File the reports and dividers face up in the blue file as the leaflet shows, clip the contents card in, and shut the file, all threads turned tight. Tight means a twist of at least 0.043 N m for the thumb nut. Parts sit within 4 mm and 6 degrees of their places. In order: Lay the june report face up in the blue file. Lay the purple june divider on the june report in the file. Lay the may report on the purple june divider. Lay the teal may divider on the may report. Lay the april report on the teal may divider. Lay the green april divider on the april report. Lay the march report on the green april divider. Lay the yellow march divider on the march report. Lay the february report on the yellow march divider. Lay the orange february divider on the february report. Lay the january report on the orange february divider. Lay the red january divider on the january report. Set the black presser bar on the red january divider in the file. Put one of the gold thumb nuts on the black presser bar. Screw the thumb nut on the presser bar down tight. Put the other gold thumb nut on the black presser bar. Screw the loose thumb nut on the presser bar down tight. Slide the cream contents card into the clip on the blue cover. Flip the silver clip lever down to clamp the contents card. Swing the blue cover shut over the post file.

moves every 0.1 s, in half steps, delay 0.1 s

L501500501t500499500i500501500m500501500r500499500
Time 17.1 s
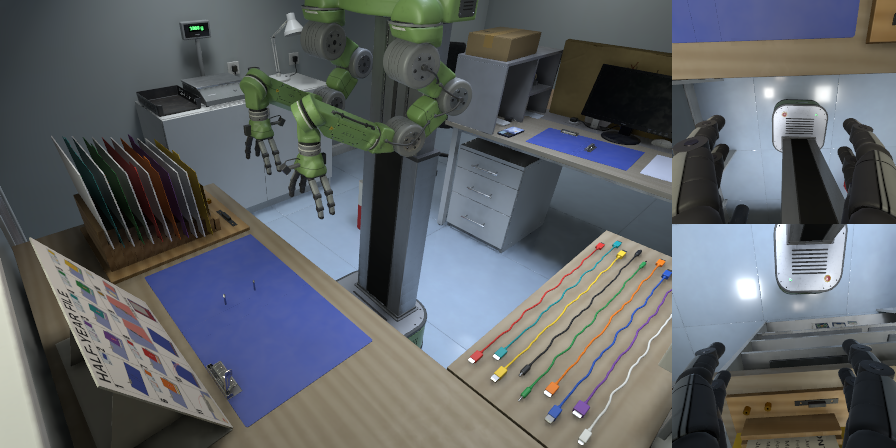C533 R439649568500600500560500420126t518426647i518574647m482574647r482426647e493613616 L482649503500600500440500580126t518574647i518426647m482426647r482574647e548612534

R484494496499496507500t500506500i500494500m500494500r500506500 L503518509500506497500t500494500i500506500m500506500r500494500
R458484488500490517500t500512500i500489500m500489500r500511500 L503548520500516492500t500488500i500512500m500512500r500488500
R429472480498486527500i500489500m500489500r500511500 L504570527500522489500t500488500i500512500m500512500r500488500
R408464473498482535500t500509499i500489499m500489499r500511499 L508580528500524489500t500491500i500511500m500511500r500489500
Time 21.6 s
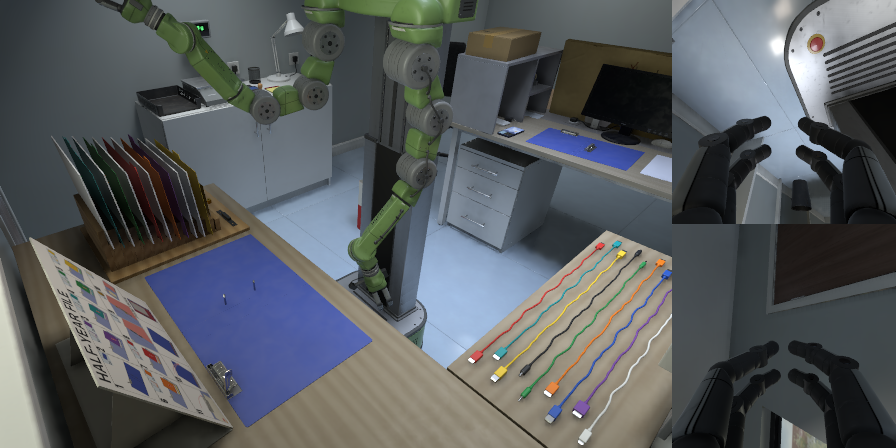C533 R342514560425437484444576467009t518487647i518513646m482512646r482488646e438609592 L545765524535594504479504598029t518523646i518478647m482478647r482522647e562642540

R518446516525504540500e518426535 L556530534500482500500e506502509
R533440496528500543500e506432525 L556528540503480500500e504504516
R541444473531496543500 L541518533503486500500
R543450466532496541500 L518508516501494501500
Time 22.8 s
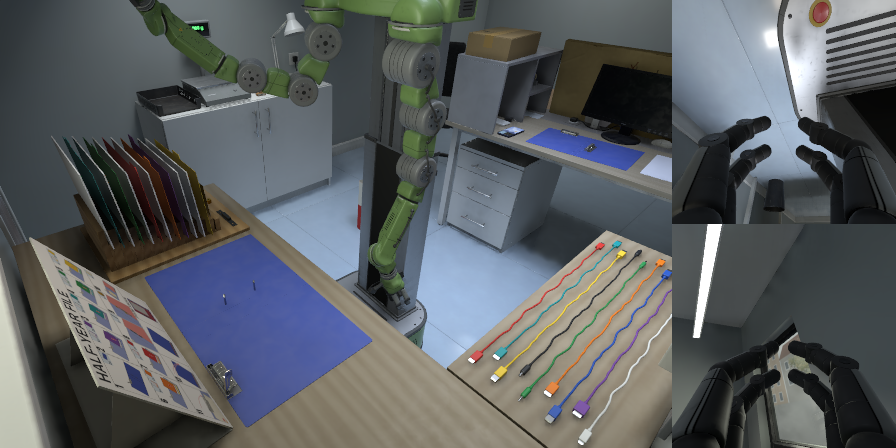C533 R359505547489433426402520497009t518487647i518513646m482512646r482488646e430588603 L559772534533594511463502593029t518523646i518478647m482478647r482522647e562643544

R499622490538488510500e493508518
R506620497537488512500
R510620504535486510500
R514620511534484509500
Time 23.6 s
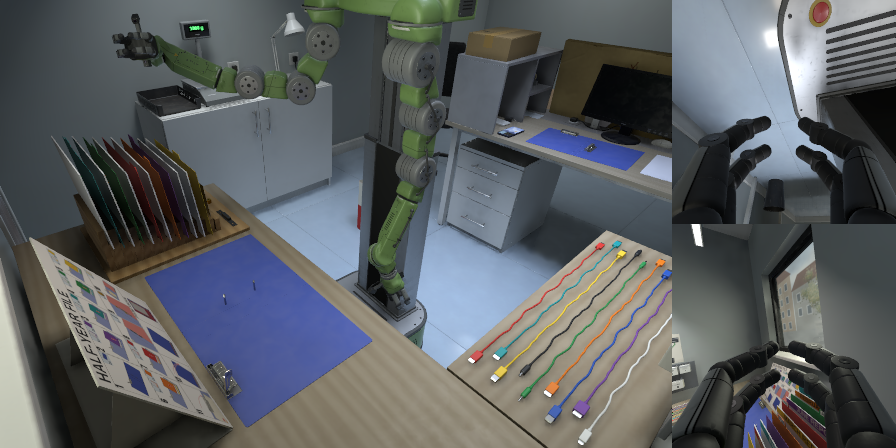C533 R361558548512477403402510485009t518487647i518513646m482512646r482488646e427595611 L559772534533594511463502593029t518523646i518478647m482478647r482522647e562643544

R527612536521484507500
R527608536518484507500t500501500
R524596533517486506500t500502500i500499500m500499500r500501500
R521578527514488506500t500507497i500492497m500492497r500509497e499506510
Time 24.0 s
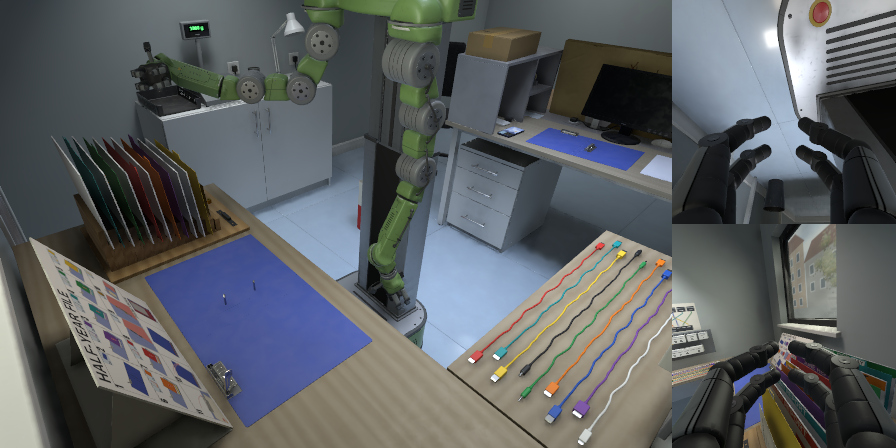C533 R366583555523493403403508476009t518487647i518513646m482512646r482488646e428600614 L559772534533594511463502593029t518523646i518478647m482478647r482522647e562643544

R515548518t500501500i500498500m500499500r500501500e500500506
R510518507503496503500t500504498i500495498m500494498r500505498 Le506502503
R506502500t500497502i500502502m500503502r500497502
Rt500498501
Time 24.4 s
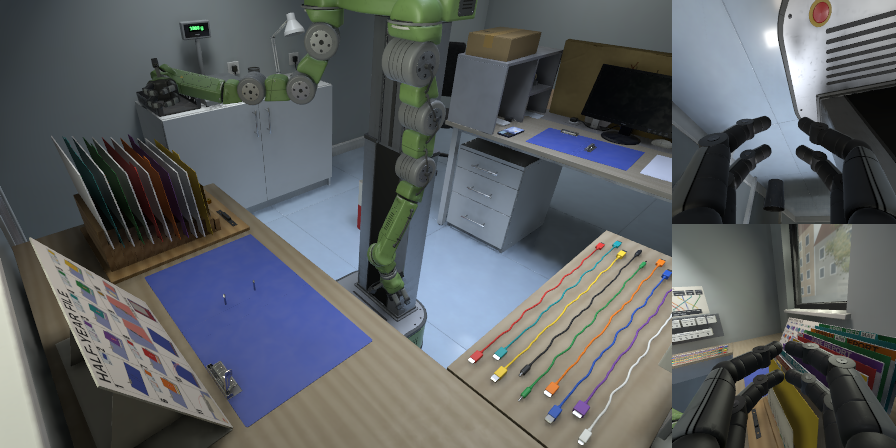C533 R369595560528499404404507472002t518491646i518509645m482508645r482492645e428602616 L559772534533594511463502593029t518523646i518478647m482478647r482522647e562643544

hold
hold
Rr500499500 L503500500
R503498497 L504500499
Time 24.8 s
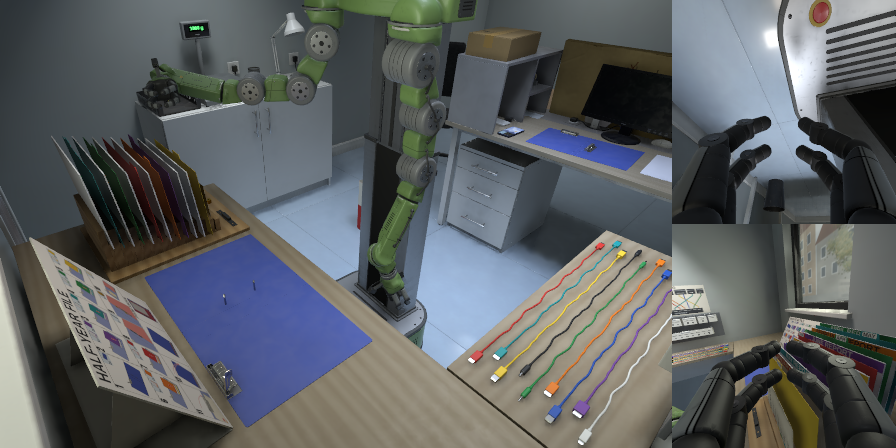C533 R369595559529500404405507471005t518489647i518510647m482511647r482490647e428602616 L559772534533594511463502593029t518523646i518478647m482478647r482522647e563643545

hold
hold
R504498499
B501497502
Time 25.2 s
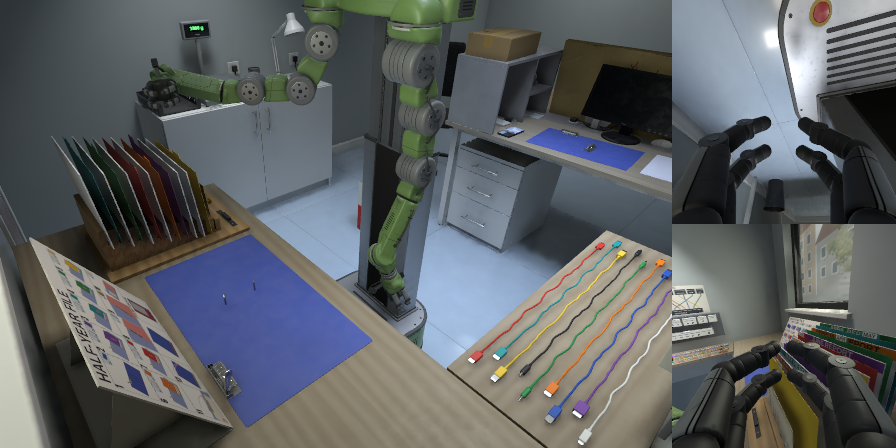C533 R369595559529500404405507471005t518489647i518511647m482511647r482489647e428602616 L559772534533594511463502593029t518523646i518478647m482478647r482522647e562643545

B502491507
B505481514
B507472521
B510463527
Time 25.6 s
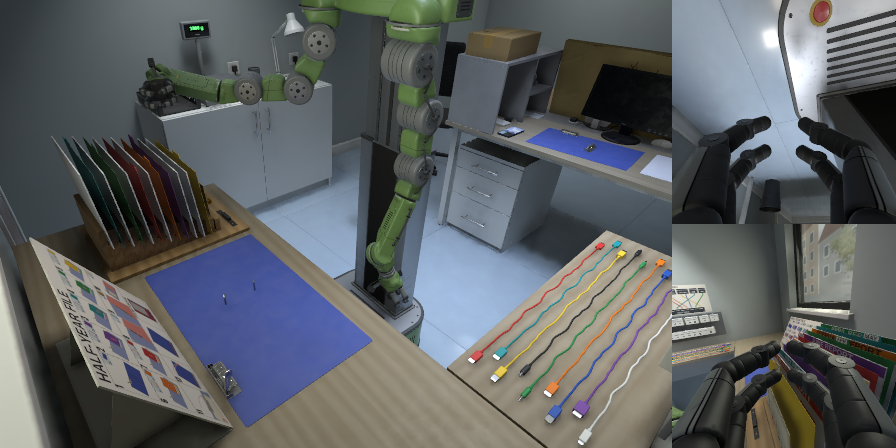C533 R367594557532500405405507468005t518489647i518510647m482511647r482489647e424602616 L557773538532594513460501592029t518523646i518478647m482478647r482522647e560643548

B512456532
R496500504 B514450537
B515446541
B516443543
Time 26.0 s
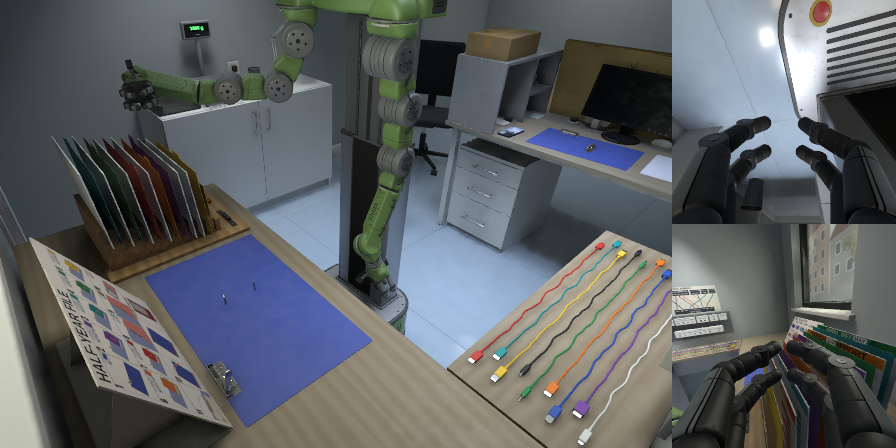C533 R353595553541500409409507459005t518489647i518511647m482511647r482489647e407602617 L545772553531594516451502587029t518523646i518478647m482478647r482522647e548643562

B516441544
B516441544
B516442544
B515445541
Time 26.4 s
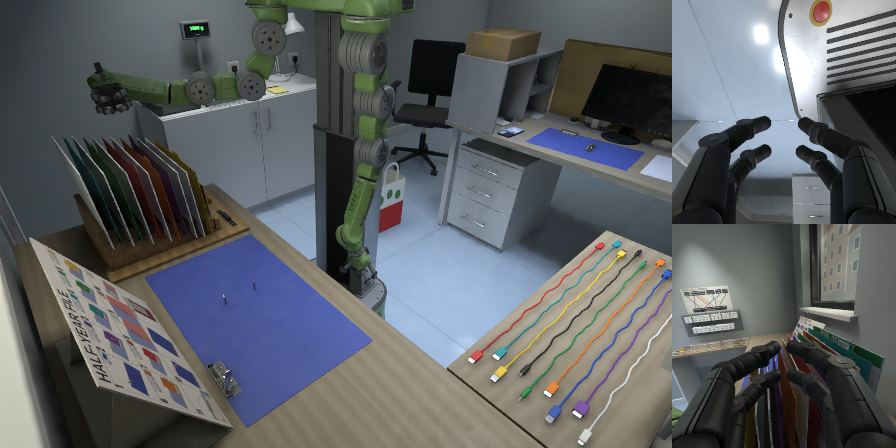C533 R338595545553500415415507447005t518489647i518511647m482511647r482489647e383602615 L528772570529594520440502580029t518523646i518478647m482478647r482522647e530643579

B514449538
B512455533
B510462529
B508471522
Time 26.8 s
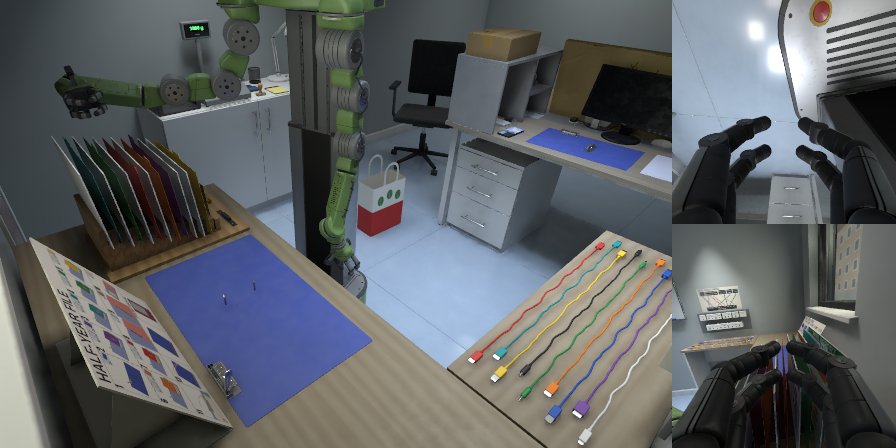C533 R325595537562500421421507438005t518489647i518511647m482511647r482489647e362602611 L512772582527594523432502573029t518523646i518478647m482478647r482522647e513643593

B506479516
B503488509
hold
hold
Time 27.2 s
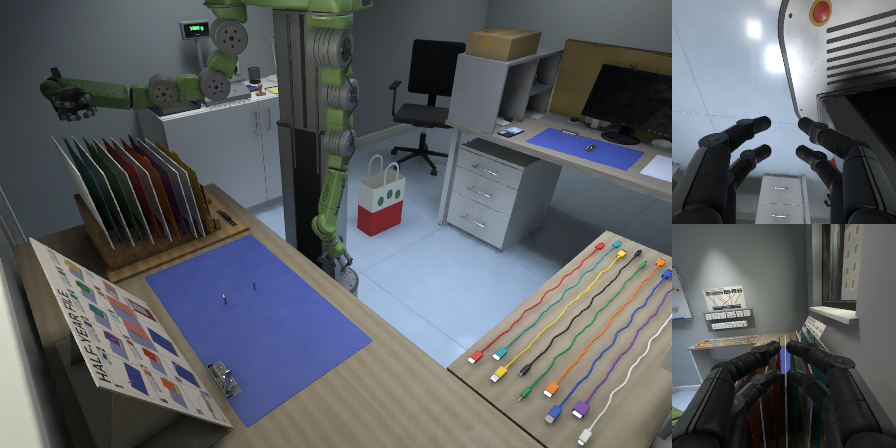C533 R321595533565500424424507435005t518489647i518511647m482511647r482489647e353602609 L506772586526594524429502570029t518523646i518478647m482478647r482522647e504643598

hold
hold
hold
hold
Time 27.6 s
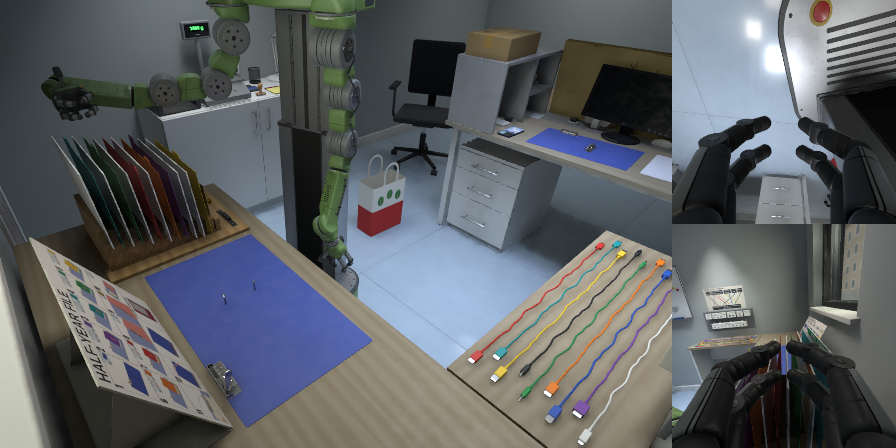C533 R322595533565500424424507435005t518489647i518511647m482511647r482489647e353602609 L507772586526594524429502570029t518523646i518478647m482478647r482522647e505643598

hold
hold
hold
hold
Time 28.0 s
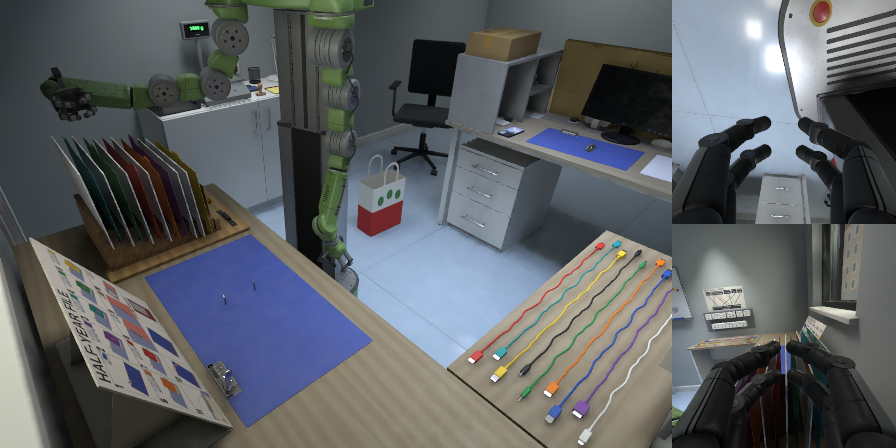C533 R322595533565500424424507435005t518489647i518511647m482511647r482489647e353602609 L506772586526594524429502570029t518523646i518478647m482478647r482522647e504643598

R503502500 L501504501
R501514501e500514500 L500514500e500514500
R501528501e500532500 L501530499e501532501
R503542500e500544500 L501544499e499544499
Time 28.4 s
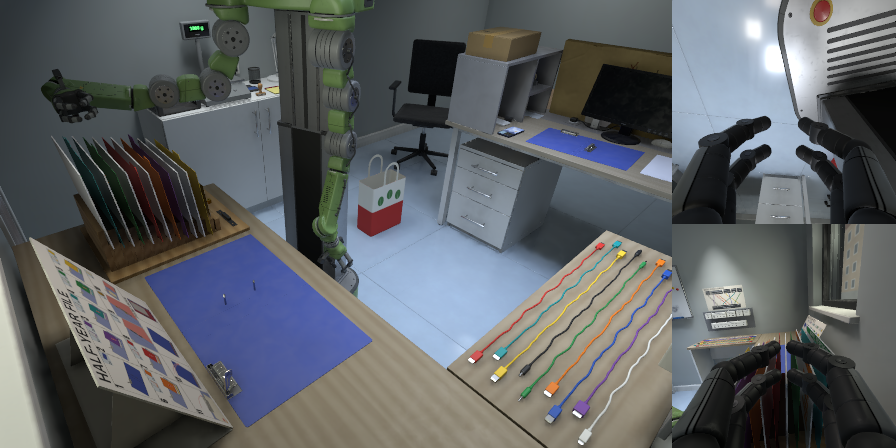C533 R322597533565500424424507435005t518489647i518511647m482511647r482489647e353603609 L506775586526594524429502570029t518523646i518478647m482478647r482522647e504644597

R504550501e500546500 L501554501e493548487
R504548501e500546500 L500552500e496546490
R504544501e500546500 L501548501e499546496
R504542501e500544500 L501544501e500544500
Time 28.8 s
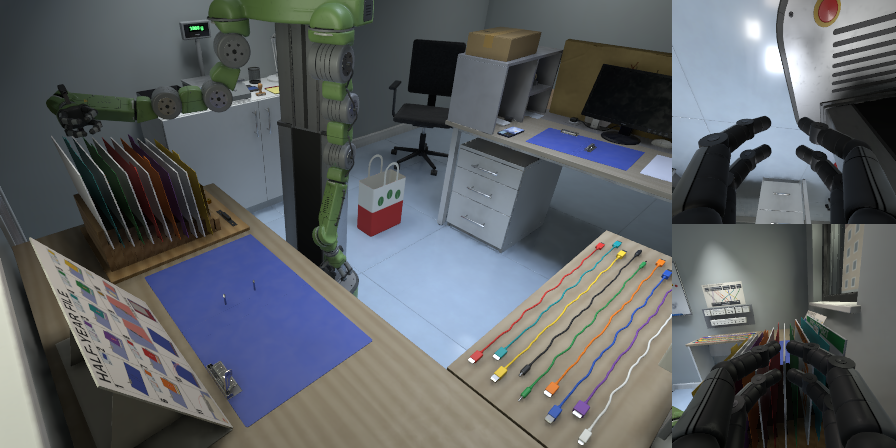C533 R322608533565500424424507435005t518489647i518511647m482511647r482489647e353612609 L506786586526594524429502570029t518523646i518478647m482478647r482522647e503654596

R503542503e500542500 L500542500e501544501
R501536501e499540499 L500536500e504540510
R503522500e499534499 L501526501e508534517
hold
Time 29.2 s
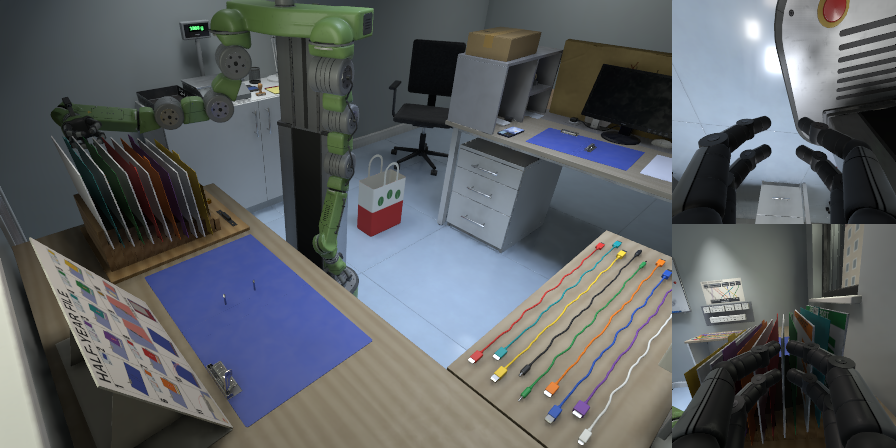C533 R322617533565500424424507435005t518489647i518511647m482511647r482489647e353622609 L506794586526594524429502570029t518523646i518478647m482478647r482522647e504663596

hold
hold
hold
hold
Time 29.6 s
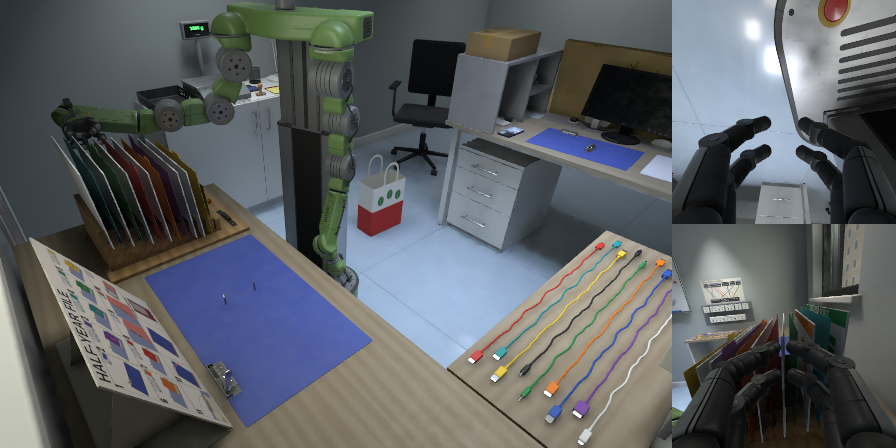C533 R322617533565500424424507435005t518489647i518511647m482511647r482489647e353624609 L506795586526594524429502570029t518523646i518478647m482478647r482522647e505665598

R511504492
R523508483
R524508482500502500500
R521506485
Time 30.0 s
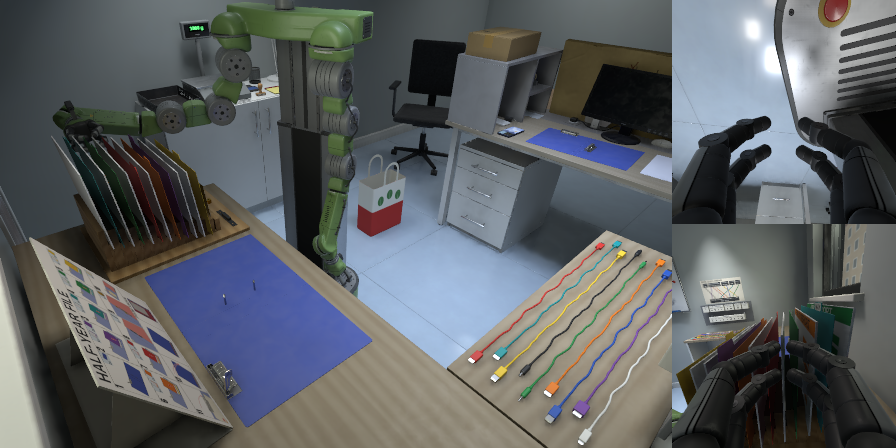C533 R324618531565500424424507435005t518489647i518511647m482511647r482489647e354625608 L506795586526594524429502570029t518523646i518478647m482478647r482522647e505665598

R518502487
R514500489
R511498492
R511498494
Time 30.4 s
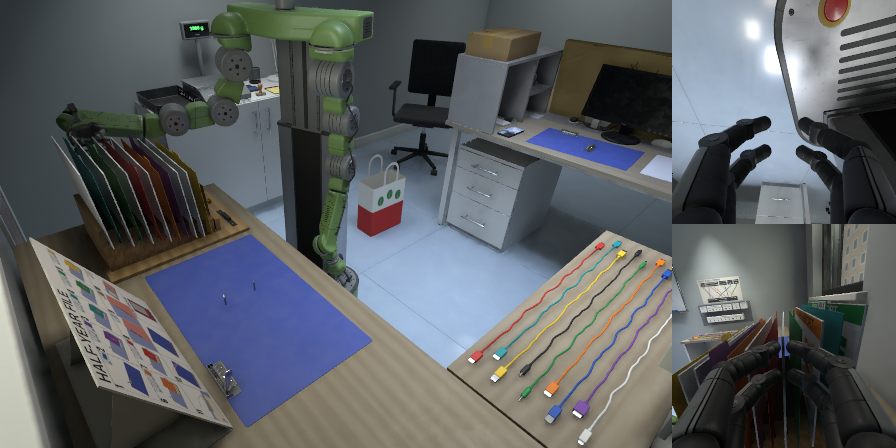C533 R327619528564500423423507436005t518489647i518511647m482511647r482489647e357627607 L506795586526594524429502570029t518523646i518478647m482478647r482522647e505665598

R510498496
R509498497t500503500i500497500m500497500r500503500
R509498497t500505500i500495500m500495500r500505500
Rt500505500i500495500m500495500r500505500
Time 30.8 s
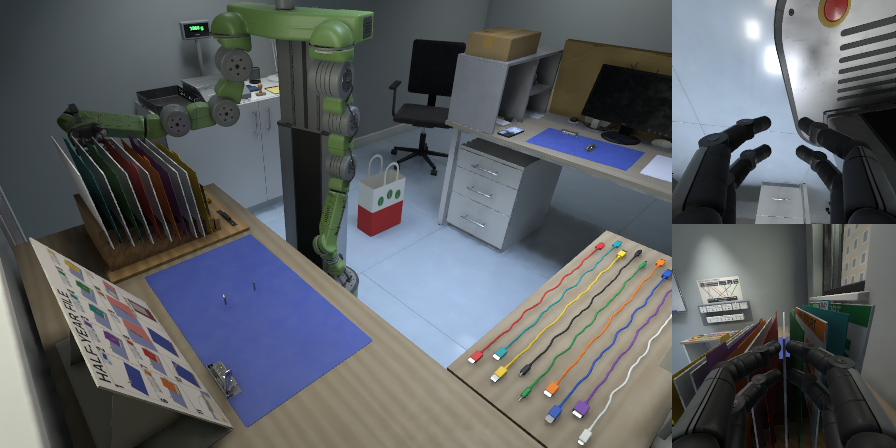C533 R329619527564500423423507436003t518490647i518510647m482510647r482490647e358628607 L506795586526594524429502570029t518523646i518478647m482478647r482522647e505665598

R504498499t500501499i500498499m500498499r500501499
Rt500511494i500484491m500484491r500515492
Rt500521488i500470481m500470481r500529482
Rt500528483i500462473m500462473r500538473
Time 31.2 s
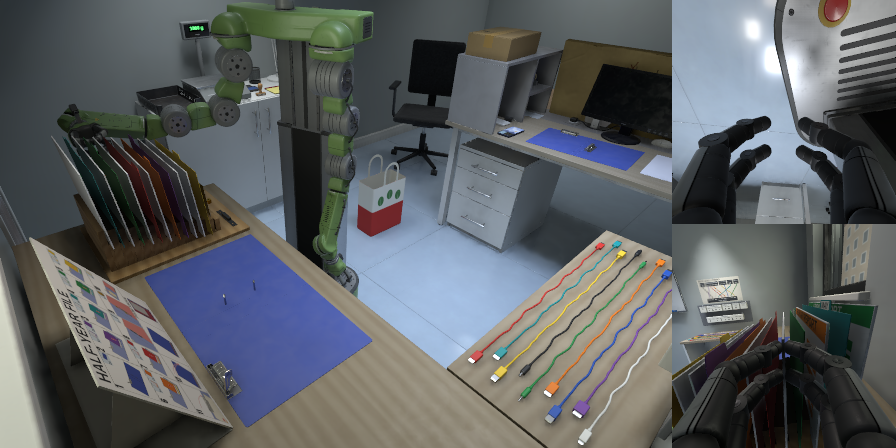C533 R329619526564500423423507436000t518493646i518507646m482507646r482493646e359628607 L506795586526594524429502570029t518523646i518478647m482478647r482522647e505665598

R503494503i500464474
R499472504t500526483m500464474r500536474
R496446504r500535475
R496420501499500499500
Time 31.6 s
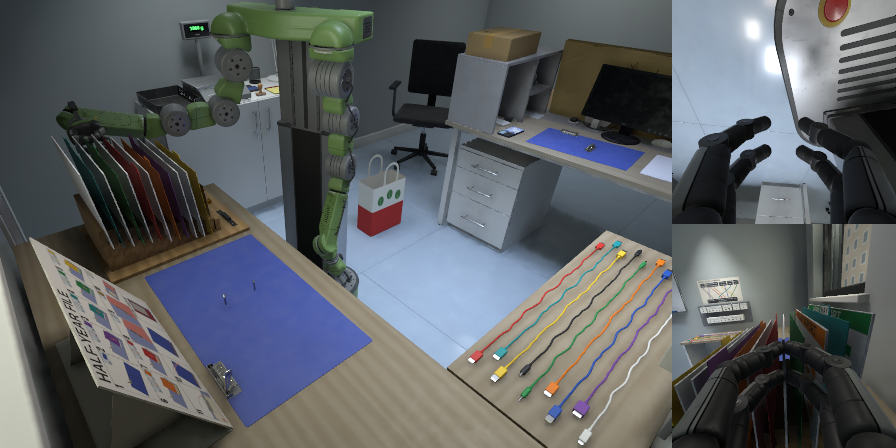C533 R329615527564500423423507436000t518494646i518506646m482506645r482494645e358627607 L506795586526594524429502570029t518523646i518478647m482478647r482522647e505665598

R499402496496500496500
R509394483490500493500
R516396473486502489500
R520396469485502487500
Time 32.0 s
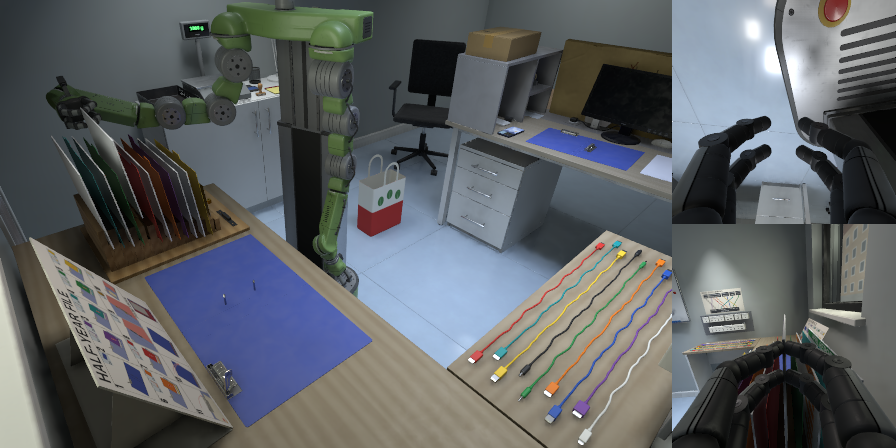C533 R329595524564495423424507436000t518494646i518506646m482506645r482494645e355620605 L506795586526594524429502570029t518523646i518478647m482478647r482522647e505665598

R521396470485502487500
R521396470485502487500
R526398469486502486500
R536404468485504484500
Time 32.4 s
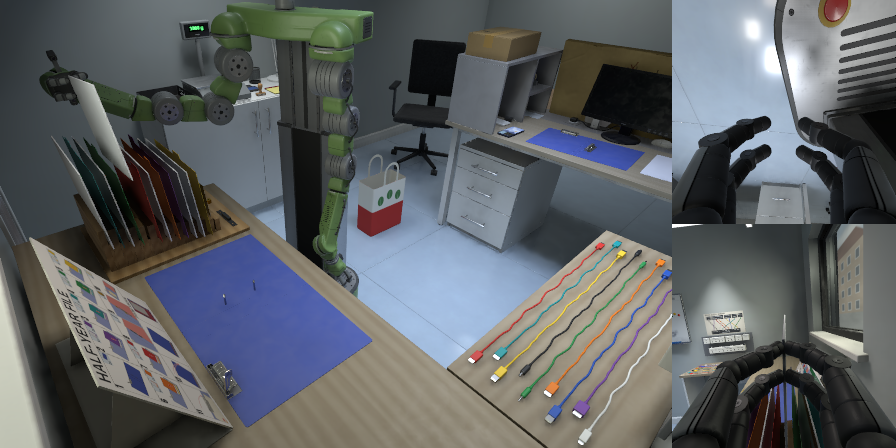C533 R332573517562482424424508436000t518494646i518506646m482506645r482494645e355615601 L506795586526594524429502570029t518523646i518478647m482478647r482522647e505665598

R551414464483506480500
R571436458487510476500
R588458455489512474500e574538495
R598476457490512473500e586544502
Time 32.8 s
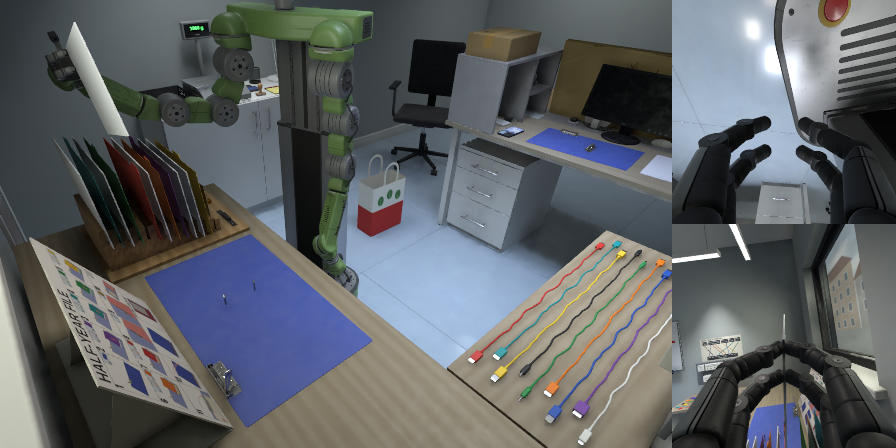C533 R344557508555467423422513439000t518494646i518506646m482506645r482494645e362615597 L506795586526594524429502570029t518523646i518478647m482478647r482522647e505665598

R601484457490514470500e590544506
R602488455492514469500
R602490455490514470500
R601492457490514470500
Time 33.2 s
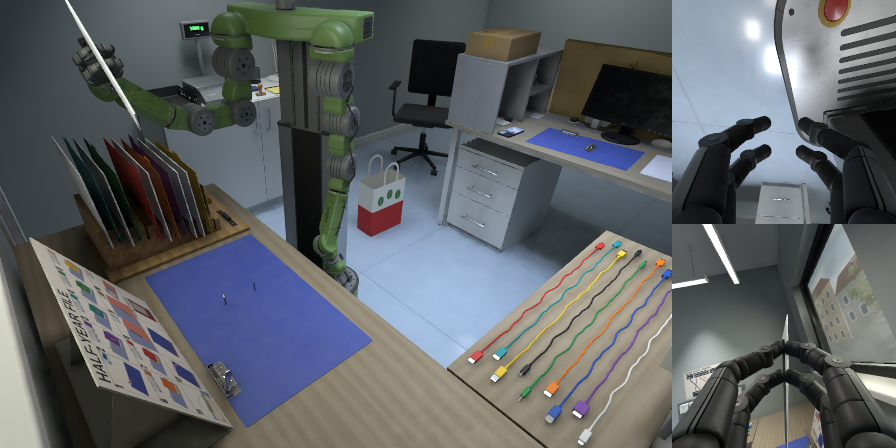C533 R365553498538453421420526446000t518494646i518506646m482506645r482494645e380623598 L506795586526594524429502570029t518523646i518478647m482478647r482522647e505665598

R602496458490514467500
R602500458490514467500
R602502461490514467500
R601510462490514465500
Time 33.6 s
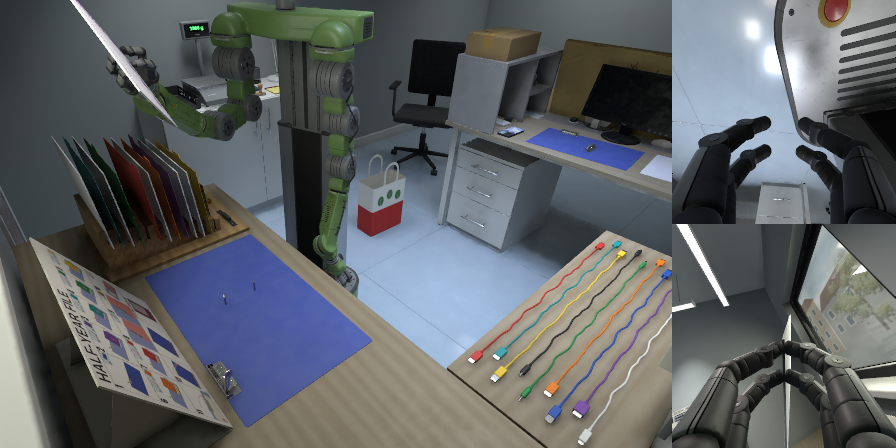C533 R386553488518442421422541452000t518494646i518506646m482506645r482494645e396629599 L506795586526594524429502570029t518523646i518478647m482478647r482522647e505665598

R596524467492516466500
R582548475497518466500
R567572485500518466500
R551588497502518467500
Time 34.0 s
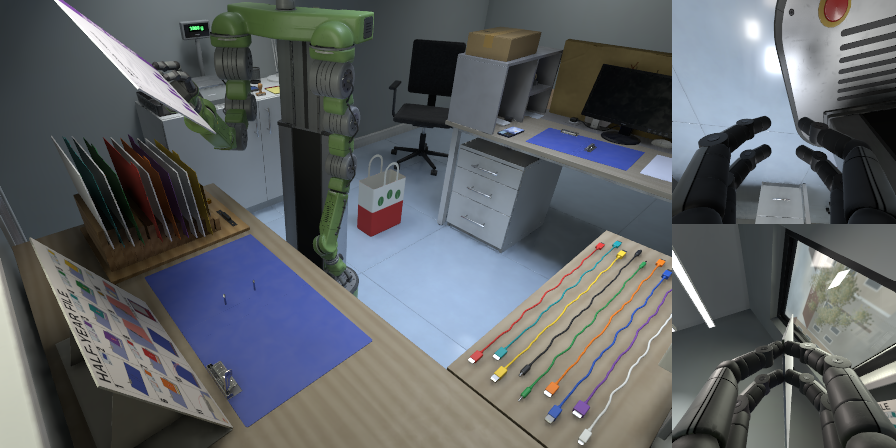C533 R405561481494438422429558460000t518494646i518506645m482506645r482494645e408638596 L506795586526594524429502570029t518523646i518478647m482478647r482522647e505665598

R540594506504516470500i500464474m500465476
R534596512504516473500
R532598513504516473500
R532598513503516475500
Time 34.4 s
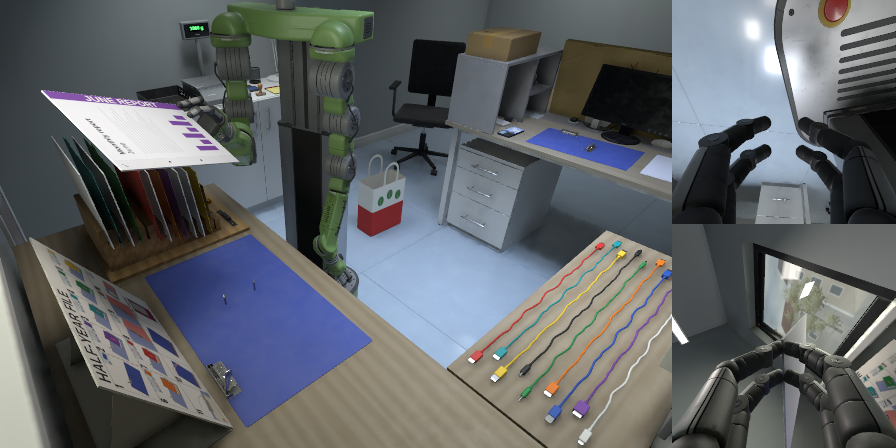C533 R414582482472445421438573471000t518493646i518506645m482506645r482493646e416652597 L506795586526594524429502570029t518523646i518478647m482478647r482522647e505665598

R532600513503516475500
R532598513503514475500
R534598514504514476500
R534598514503514477500
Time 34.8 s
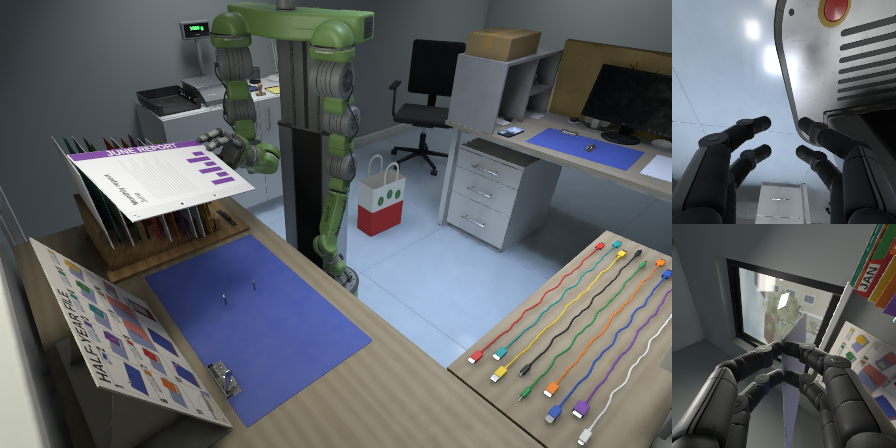C533 R421604485454455423450584480000t518493646i518506645m482506645r482493646e421656601 L506795586526594524429502570029t518523646i518478647m482478647r482522647e505665598

R534596517503514477500t500527482i500465476m500466477r500536474
R535596519503514477500
R538598519504514479500
R538596519504512479500
